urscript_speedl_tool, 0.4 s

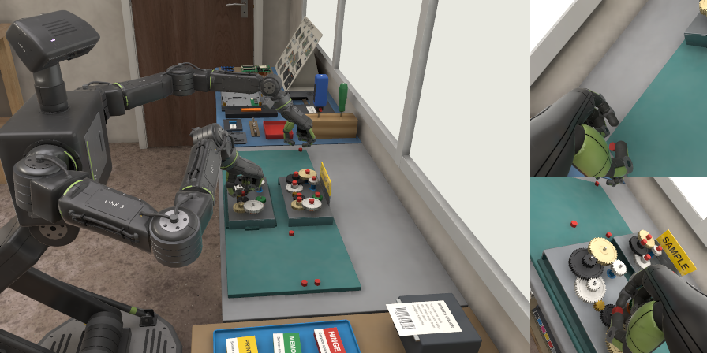R -45 655 1055, -1 100 0, 81 1 59, 2, tips 18 34 106, 19 57 108, 7 45 63, -10 43 56, -22 42 51. L 122 676 1401, -1 100 -1, -96 0 28, 12, tips 17 -28 107, 18 -66 108, 6 -44 74, -10 -40 66, -21 -39 59. Base. Camera 715, 1 49 87, 100 -2 0

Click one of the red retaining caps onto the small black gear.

speedl(in_tool([0.000, 0.000, 0.000, 0.00, 0.00, 0.00]), a=5) # right
rq_move(254) # right
set_thumb([0.000, 0.000, 0.000]) # right
set_index([0.000, 0.000, 0.000]) # right
set_middle([0.000, 0.000, 0.000]) # right
set_ring([0.000, 0.000, 0.000]) # right
set_little([0.000, 0.000, 0.000]) # right
speedl(in_tool([-0.071, -0.001, 0.035, 0.00, -0.01, -0.09]), a=5) # left
rq_move(224) # left
set_thumb([0.000, 0.000, 0.000]) # left
set_index([0.000, 0.000, 0.000]) # left
set_middle([0.000, 0.000, 0.000]) # left
set_ring([0.000, 0.000, 0.000]) # left
set_little([0.000, 0.000, 0.000]) # left
set_base([0.000, 0.000, 0.000])
